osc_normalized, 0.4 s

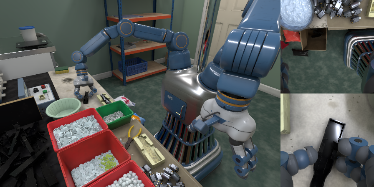R 623 -265 17, 14 50 -86, 99 -9 11, 24, tips 0 -24 108, 15 23 110, -15 23 110. L 500 440 208, 0 0 -100, 0 -100 0, 115, tips 0 72 116, 15 -71 117, -15 -71 117. Camera 795 560 510, -47 -71 -52, -83 55 -1

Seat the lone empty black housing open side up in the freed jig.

[0.000, 0.000, 0.000, 0.000, 0.000, 0.000, 0.84, 0.000, 0.014, -0.002, 0.000, -0.015, -0.002, 0.000, -0.018, -0.001, 0.000, 0.000, 0.000, 0.000, 0.000, 0.000, -1.00, 0.000, 0.000, 0.000, 0.000, 0.000, 0.000, 0.000, 0.000, 0.000]
